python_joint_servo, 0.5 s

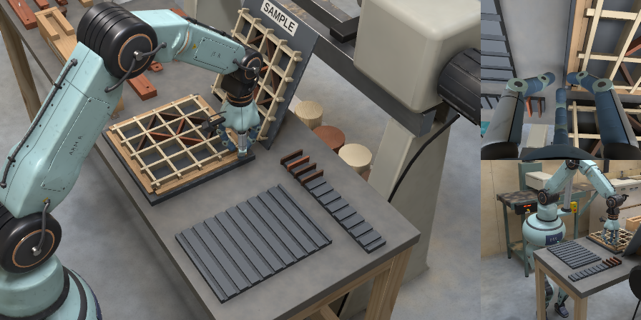R joints -12 29 92 -3 51 -50, 504 107 71, -2 -1 -100, 44 90 -2, 22, tips 0 -19 147, 16 9 147, -16 9 147. Torso joints 244. Base. Camera -65 -781 1092, 38 59 -71, 84 -55 -1
arm.servo_j([-0.207, 0.515, 1.600, -0.050, 0.888, -0.876])
arm.gripper.move(0.022)
arm.move_thumb(0.000, -0.019, 0.147)
arm.move_index(0.016, 0.009, 0.147)
arm.move_middle(-0.016, 0.009, 0.147)
torso.move(0.244)
base.move(0.000, 0.000, 0.000)

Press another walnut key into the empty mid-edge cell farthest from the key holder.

arm.servo_j([-0.034, 0.651, 1.333, -0.016, 0.999, -1.362])
arm.gripper.move(0.021)
